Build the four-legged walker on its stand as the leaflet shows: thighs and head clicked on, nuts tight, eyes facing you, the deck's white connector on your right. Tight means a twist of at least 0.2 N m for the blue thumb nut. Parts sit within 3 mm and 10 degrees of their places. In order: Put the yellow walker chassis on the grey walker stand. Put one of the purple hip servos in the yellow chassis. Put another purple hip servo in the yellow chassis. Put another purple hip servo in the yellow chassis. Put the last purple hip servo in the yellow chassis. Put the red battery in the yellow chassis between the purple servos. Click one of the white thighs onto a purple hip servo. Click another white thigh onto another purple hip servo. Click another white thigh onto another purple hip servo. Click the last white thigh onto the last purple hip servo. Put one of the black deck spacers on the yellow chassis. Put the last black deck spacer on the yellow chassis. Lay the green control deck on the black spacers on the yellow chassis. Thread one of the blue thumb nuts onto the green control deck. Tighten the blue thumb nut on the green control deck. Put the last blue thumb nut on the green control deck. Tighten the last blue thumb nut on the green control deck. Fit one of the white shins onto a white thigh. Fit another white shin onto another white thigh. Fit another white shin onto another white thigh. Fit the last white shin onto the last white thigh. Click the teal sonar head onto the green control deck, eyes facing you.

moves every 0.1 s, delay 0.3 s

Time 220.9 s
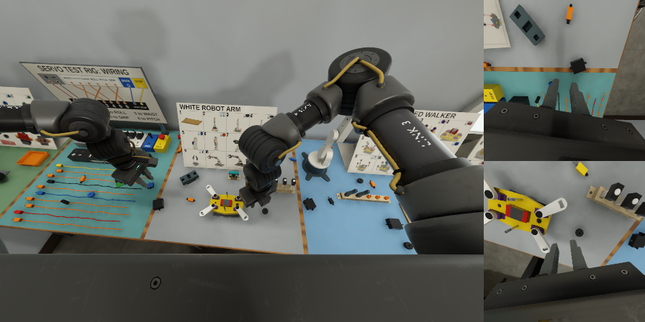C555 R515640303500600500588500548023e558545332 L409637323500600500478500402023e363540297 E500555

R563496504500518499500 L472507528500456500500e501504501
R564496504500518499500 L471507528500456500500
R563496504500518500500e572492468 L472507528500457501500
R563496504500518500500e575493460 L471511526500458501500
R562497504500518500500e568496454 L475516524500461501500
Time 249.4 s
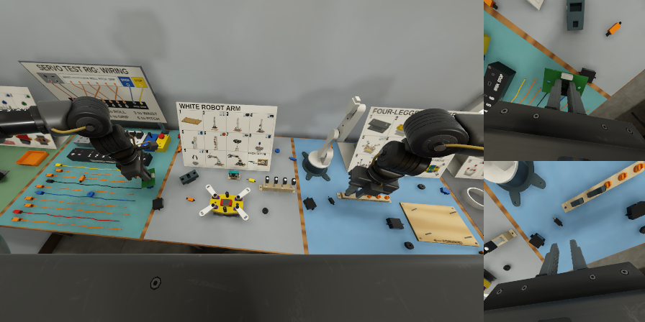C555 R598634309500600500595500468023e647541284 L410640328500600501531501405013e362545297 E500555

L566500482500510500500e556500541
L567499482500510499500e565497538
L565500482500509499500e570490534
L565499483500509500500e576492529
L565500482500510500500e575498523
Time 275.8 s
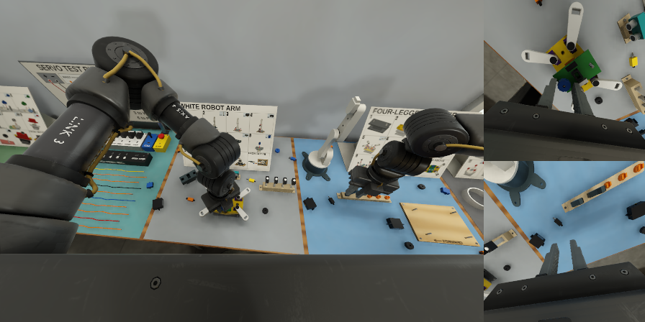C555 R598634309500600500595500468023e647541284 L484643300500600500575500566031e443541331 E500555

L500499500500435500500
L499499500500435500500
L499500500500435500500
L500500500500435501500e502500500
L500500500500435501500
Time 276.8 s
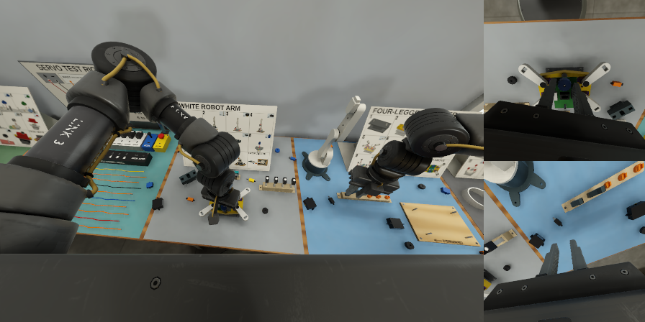C555 R598634309500600500595500468023e647541284 L484643300500600500403500522031e441543331 E500555

L500500500500436501500e501502500
L500500500500435501500
L500500500500435500500e500500500
L500500499500435500500
L499500500500435500500
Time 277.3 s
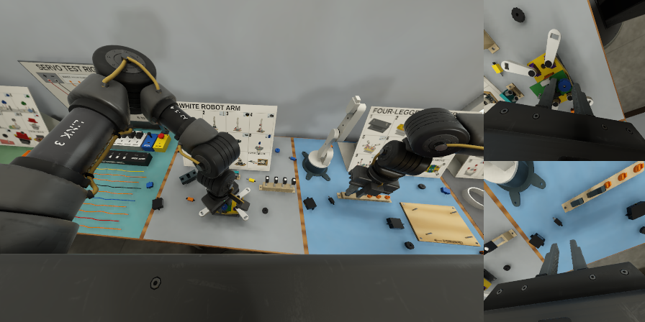C555 R598634309500600500595500468023e647541284 L484643300500600500436500423031e441544331 E500555

L500500500500437500500e500500500
L500500500500448500500
L500500500500461500469
L500500500500478500500
hold
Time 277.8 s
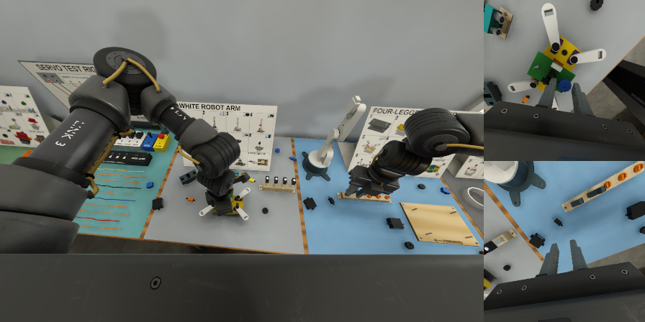C555 R598634309500600500595500468023e647541284 L484643300500600500538500407031e441545331 E500555

hold
L500500500500502500500
L500500500500512500500
L500500500500526500500
L500500500500543500500
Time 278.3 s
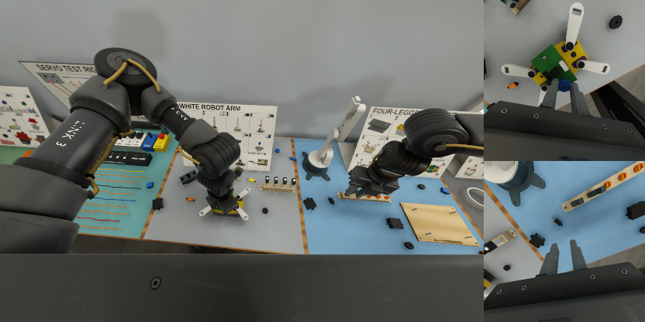C555 R598634309500600500595500468023e647541284 L484643300500600500561500421024e441545332 E500555

L500500500500556500500
L500500500500563500500e501496500
L500500500500565500500
L500500500500564500500
L500500500500565500500
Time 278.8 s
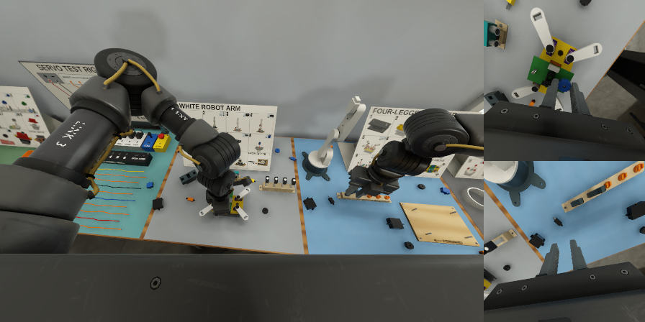C555 R598634309500600500595500468023e647541284 L484643300500600500502500400024e441545332 E500555

L500500500500565500500e502495500
L500500500500565500500
L500500500500565500500
L500500500500565500500
L500500500500564500500
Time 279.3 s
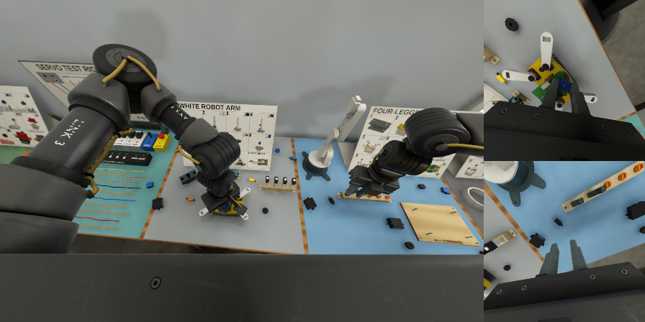C555 R598634309500600500595500468023e648541284 L484643300500600500412500453024e442544331 E500555

L500500500500565500500e502495500
L500500500500565500500
L500500500500565500500
L500500500500565500500
L500500500500564499500e501498499
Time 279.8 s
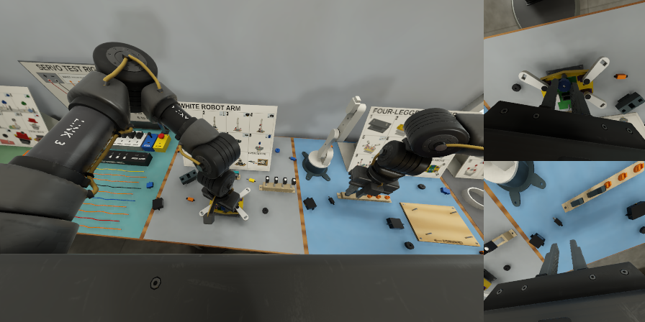C555 R598634309500600500595500468023e648541284 L484643300500600500418500557024e442543331 E500555

L500500500500564500500
L501500500500565500500
L501500500500565500500
L500500500500565500500e501497500
L500500500499565500500
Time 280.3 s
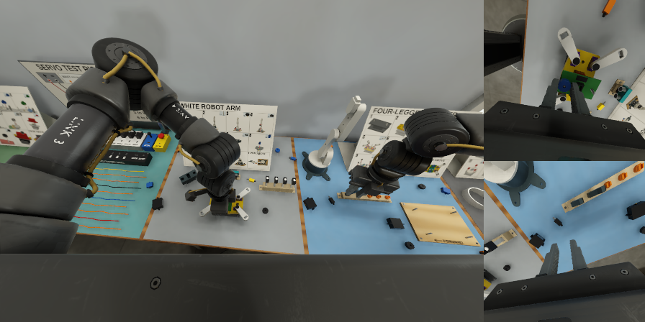C555 R598634309500600500595500468023e647541284 L484643300500600500513500599024e443541331 E500555

L500500500499565500500
L500500500500566500500e500498500
L500500500500563500500
L500500500500553500500
L500500500500539500500
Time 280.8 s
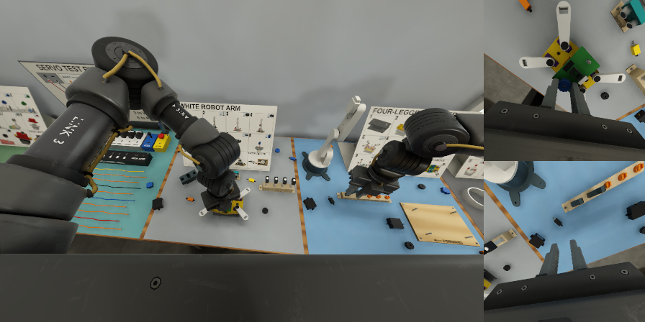C555 R598634309500600500595500468023e647541284 L484643300500600500594500533024e443541331 E500555

L500500500500522500500e501497500
L500500500500509500500
hold
hold
L500500500500500500510
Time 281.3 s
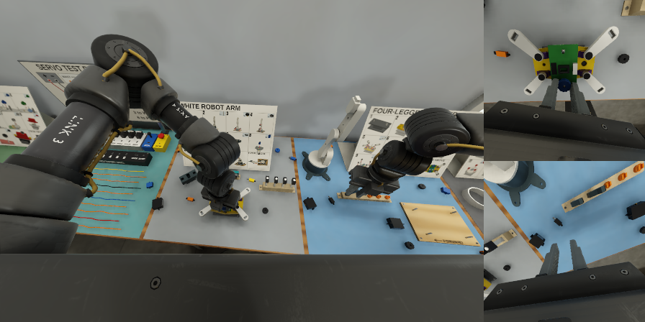C555 R598634309500600500595500468023e647541284 L484643300500600500594500466024e443540331 E500555

L500500500500500500507
hold
hold
L500500500500498500500
L500500500500487500500
L500500499500474500500
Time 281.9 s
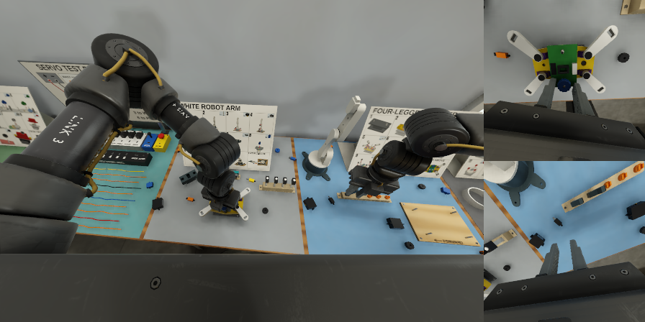C555 R598634309500600500595500468023e647541284 L484643300500600500594500465031e444540331 E500555

L500500499500457500500
L500500500500444500500
L500500500500437500500e500500500
L499500500500435500500
L499500500500436500500
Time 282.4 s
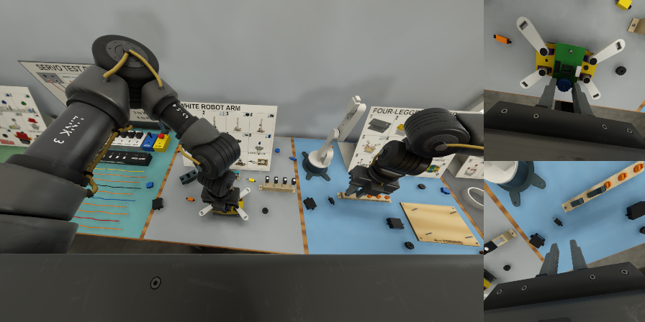C555 R598634309500600500595500468023e647541284 L484643300500600500600500496031e443541331 E500555

L500500500500435500500
L499500500500435500500e499501500
L499500500500434500500
L499500500500435500500
L500500500500435500500
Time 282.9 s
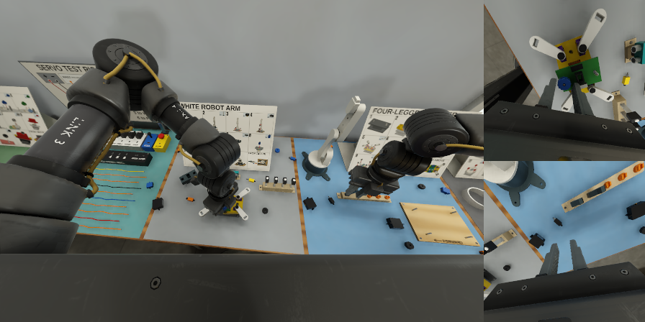C555 R598634309500600500595500468023e647541284 L484643300500600500551500586031e443542331 E500555

L499500500500435500500e499501500
L500500500500435500500
L500500500500436501500
L500500500500436500500
L500500500500435500500e500501500
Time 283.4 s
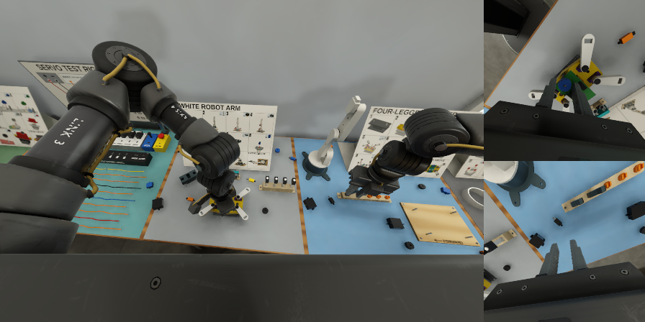C555 R598634309500600500595500468023e647541284 L484643300500600500445500584031e442543331 E500555

L500500500500435500500
L500500500500435500500
L500500499500435500500
L499500500500435500500e499501500
L499500500500435500500
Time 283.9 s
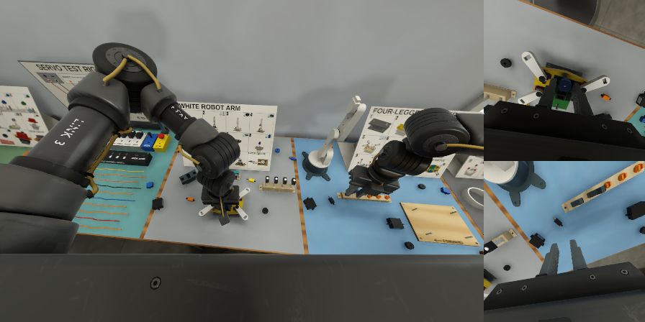C555 R598634309500600500595500468023e647541284 L484643300500600500401500490031e442543331 E500555

L500500500500435500500
L500500500499435500500
L500500500499435500500e499499500
L500500500500437500500
L499500500500448501500
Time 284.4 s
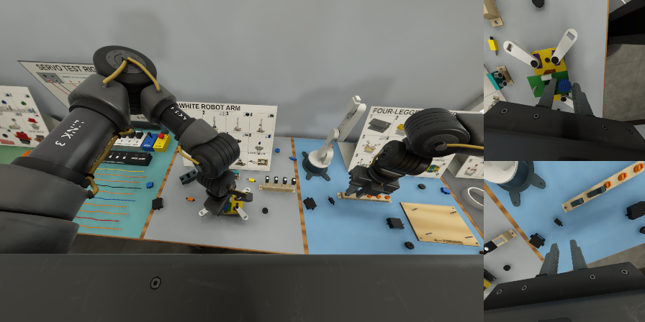C555 R598634309500600500595500468023e647541284 L484643300500600501464501407031e441545331 E500555

L500500500500460500469
L500500500500478500500
L500500499500491500500
hold
L500500500500502500500
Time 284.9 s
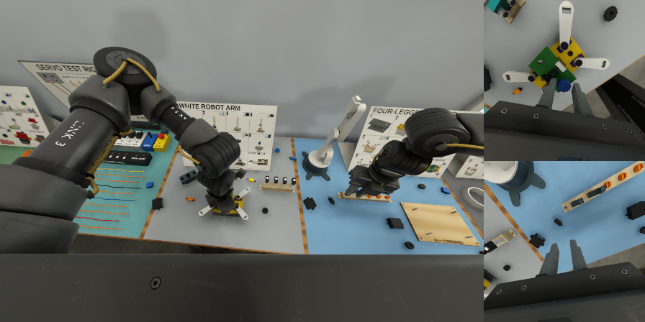C555 R598634309500600500595500468023e647541284 L484643300500600500555500416026e441545332 E500555

L500500500500512500500
L500500500500525500500
L500500500500541500500
L499500500500553500500e500498500
L499500500500560500500
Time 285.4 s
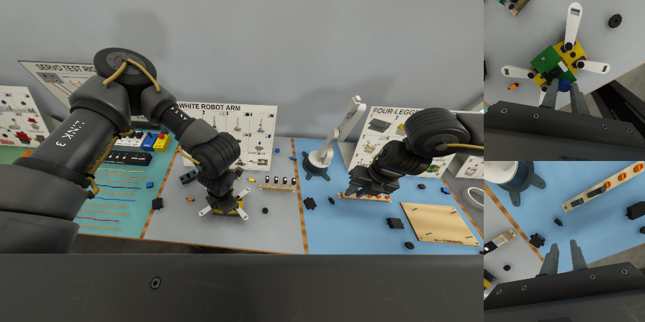C555 R598634309500600500595500468023e647541284 L484643300500600500557500418024e441545332 E500555

L500500500500561500500
L500500500500562500500e502495500
L500500500500562500500
L500500500500562500500
L500500501500562500500
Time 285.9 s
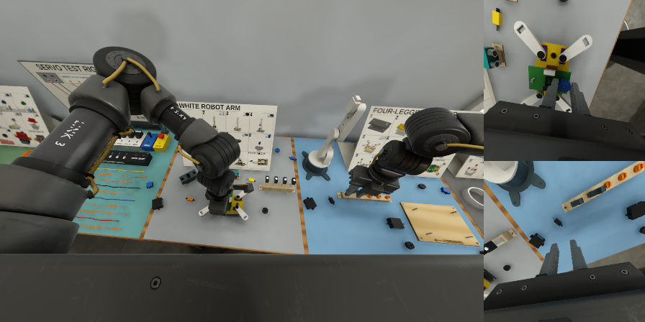C555 R598634309500600500595500468023e647541284 L484643300500600500475500403024e441545332 E500555

L500500501500562500500
L500500501500562500500e501497500
L500500501501562500500
L500500501501562500500
L501500501500562500500e502497500
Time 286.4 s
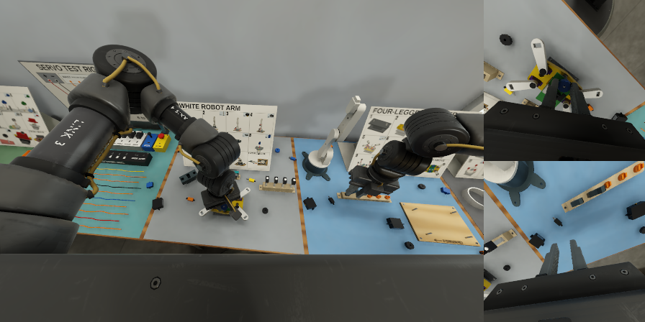C555 R598634309500600500595500468023e647541284 L484643300500600499404500473024e441544332 E500555

L501500501500563500500
L501500500500563499500e503496499
L500500499500563499500
L500500500500563499500
L501500501500564500500
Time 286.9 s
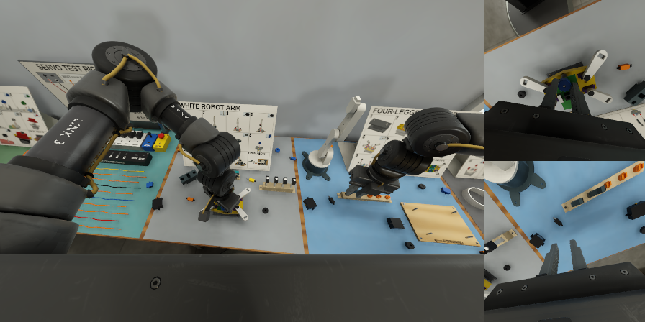C555 R598634309500600500595500468023e648541284 L484643300500600500428500570025e442543331 E500555

L501500500500563500500e502496500
L500500500500563500500
L500499500500563500500
L500499501500562500500
L500500501500552500500
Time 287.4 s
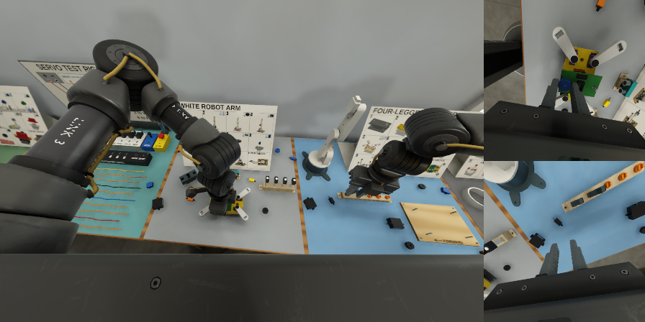C555 R598634309500600500595500468023e647541284 L484643300500600500524500597025e443542331 E500555

L500500501500538500500e500498500
L500500500500522500500
hold
hold
hold
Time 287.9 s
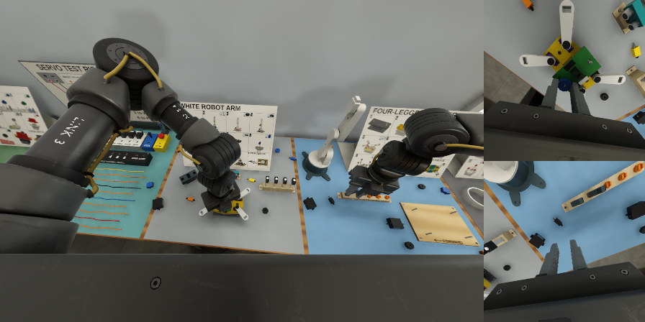C555 R598634309500600500595500468023e648541284 L484643300500600500591500541024e443541331 E500555

L501500500500495499500
L501500500500490499500
L500500500500491500500
L500500500500495500500
hold
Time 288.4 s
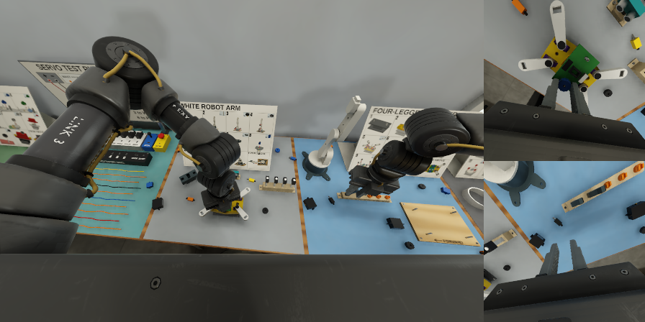C555 R598634309500600500595500468023e647541284 L484643300500600500593500537024e443541331 E500555

hold
L500500500500515500500
L500500500500527500500e501496500
L500500500500524500500
L500499501500510500510
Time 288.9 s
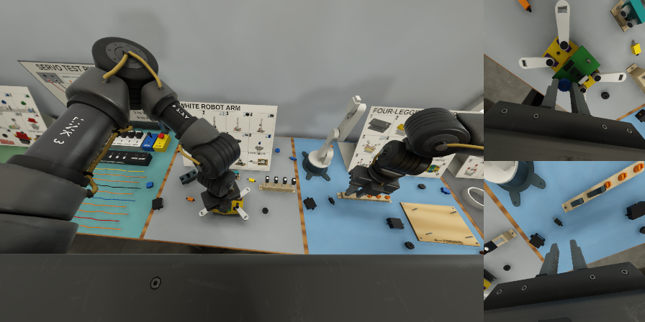C555 R598634309500600500595500468023e647541284 L484643300500600500591500542024e443541331 E500555

L501499500500502500508
hold
L500500500
L499499500500500500500
L499495500
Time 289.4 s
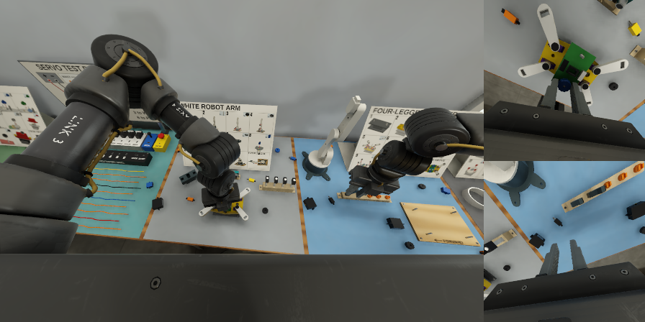C555 R598634309500600500595500468023e647541284 L484643300500600500598500519032e443540331 E500555

L500490500
L500492499
L500496499
hold
hold
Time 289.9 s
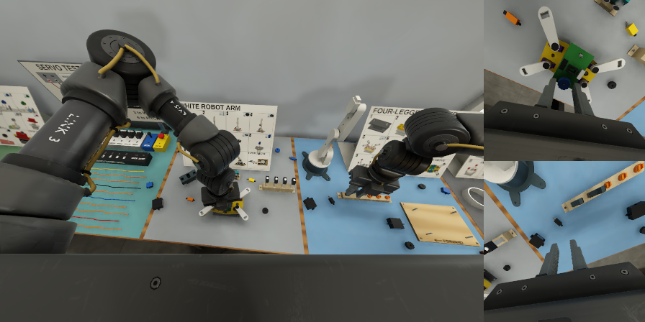C555 R598634309500600500595500468023e647541284 L484641300500600500598500519033e443538331 E500555

hold
R492500504500505500512 L492496501500495500500
R483500510500512501500 L483492502500489500500
R469499518500521501500 L469491506500484500500
R458499525500528501500 L456494509500482500500
R449499531499534502500e459494549 L445496513500479500500
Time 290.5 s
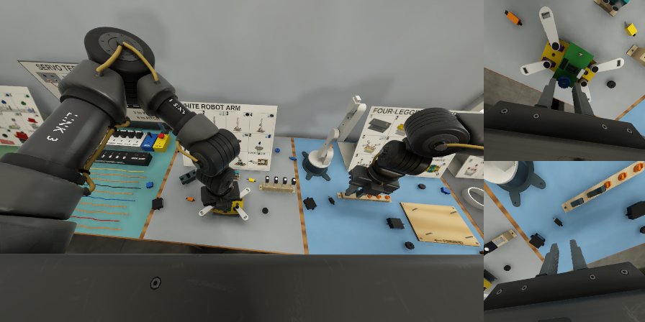C555 R597634309500600500594500466023e647541285 L483640300500600500598500521033e442537331 E500555

R445499533499537502500 L439496514500478500500
R445499536499538502500 L436496514500477500500e422492482
R448501539498535503500 L436495513500477500500e422493474
R455503544498531503500 L437495513500477500500e422495467
R462505548498525503500 L439495513500477500500e421506460
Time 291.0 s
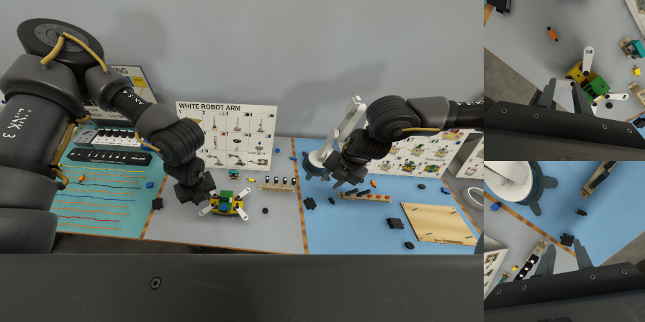C555 R577634321497600499568501427035e631539304 L462637305500600500587500550033e417534329 E500555

R470506551499518504500 L442496513500478500500
R476508553499512504500 L446497511500480501500
R485509554499507504500 L459497509500485501500
R490511556500503504500 L472497506500490501500
R494512556500501504500 L486498504500495500500
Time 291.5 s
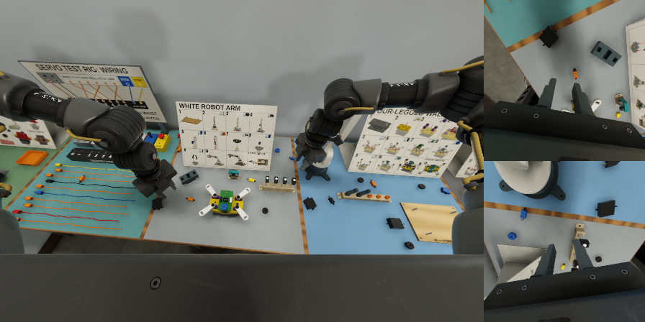C555 R556635343492600498526500403035e611541320 L431634311501600500561500579033e379534311 E500555

R495514555500500504500e461512514
R496518548500500503500e459514512
R496522539501499502500
R497525528
R498526519501500501500
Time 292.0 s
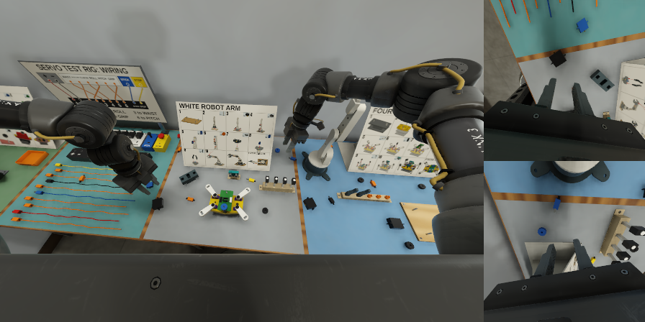C555 R550641370485599496519499402035e594548328 L418633314501600500547500588033e366535301 E500555

R499525512
R500522508 L500500500
R500513504
R500506501
hold
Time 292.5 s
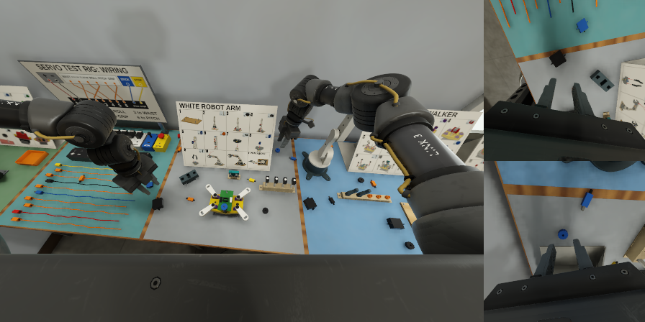C555 R548652383483598496519500402035e578558331 L419633314500600500548500588033e367534301 E500555

hold
hold
hold
hold
R499508499
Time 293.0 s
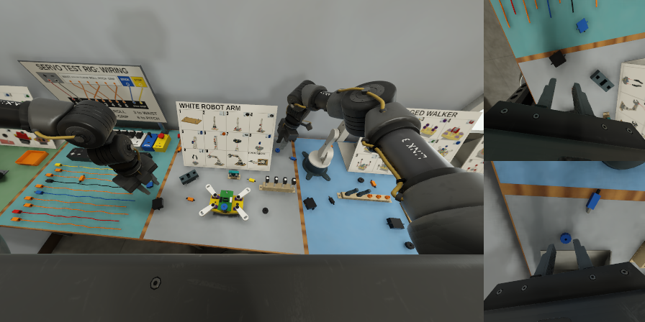C555 R548656384483598497519500402035e575561331 L418633314500600500548500588033e367534301 E500555

R498515497500499500500
R496521496
R496520498
R497514499
hold
hold
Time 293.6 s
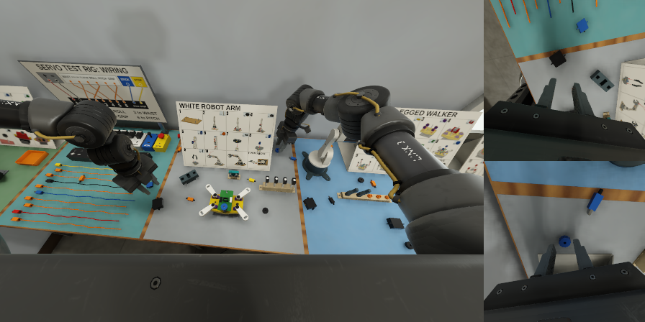C555 R547661384483598497520500402035e573564331 L418633314500600500548500588033e367534301 E500555

R501499500500500500465
hold
R500500500
hold
hold
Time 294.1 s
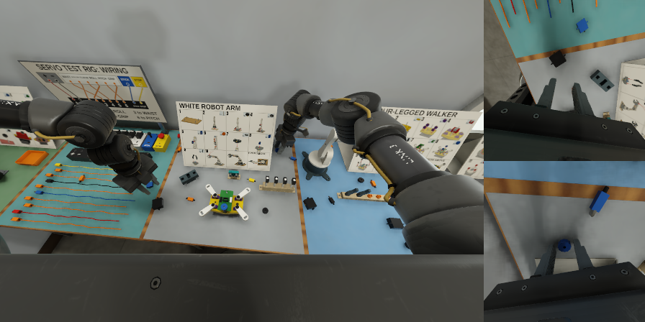C555 R546664383483598497520500402034e571567330 L418633314500600500548500588033e367534301 E500555

hold
R502491500
R504481500
R506468499
R506460495
R506451490500499500500
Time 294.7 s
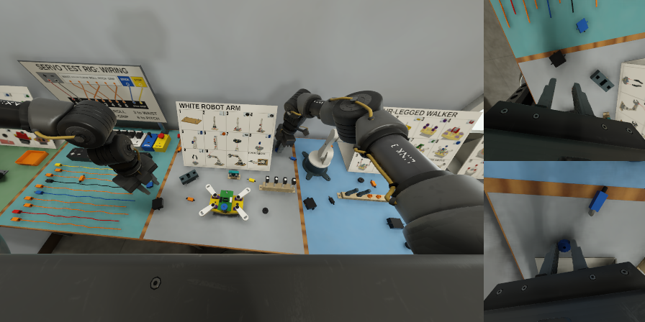C555 R547662383483598497520500402023e572566330 L418633314501600500548500588033e367534301 E500555

R505448481500497500500
R502456466501493500500e544460490
R498469451502489499500e544469486
R494482440502485499500e538480486 Le502498501
R489489436502483498500e527488489
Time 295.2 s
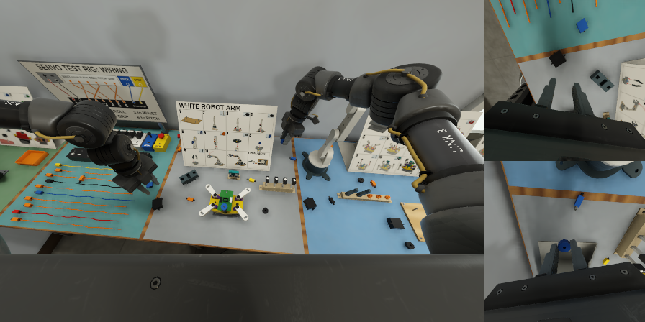C555 R549641378483599498522501402023e586551330 L418633314501600500548500588033e367534301 E500555

R482492437501480498500e514490494
R474496439501477498500e497491500
R461496447500475498500e478494508
R451497455499473498500e460495514
R443499463498472498500e445497517
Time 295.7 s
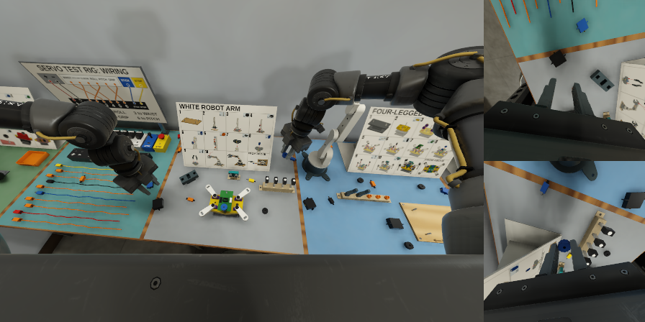C555 R544634350487599498548505412023e602541324 L418634314500600500548500588033e367534302 E500555

R440500469498471498500
R439500472497472499500
R439500473497472500500
R439500474497472501500
R440500474497473501500
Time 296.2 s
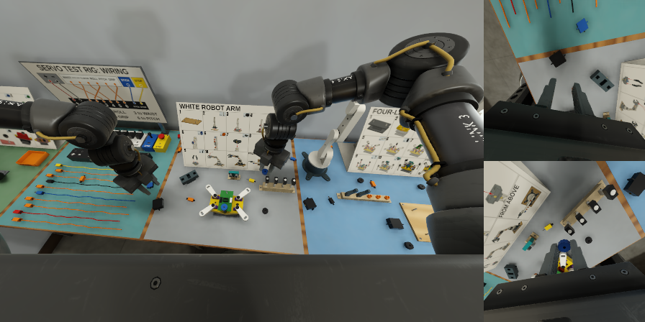C555 R519633330493599492582501443023e583538330 L418634314500600500548500588033e367534301 E500555

R447502476497476501500e441498494
R456504480498480501500e450500492
R471511487499486501500
R485515493499493501500
R496513498
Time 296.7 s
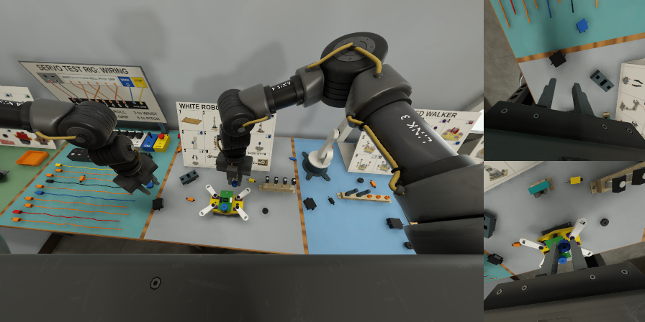C555 R491633318498599484599500485023e551538331 L418634314500600500548500588033e367534301 E500555

R500506500
hold
hold
hold
hold
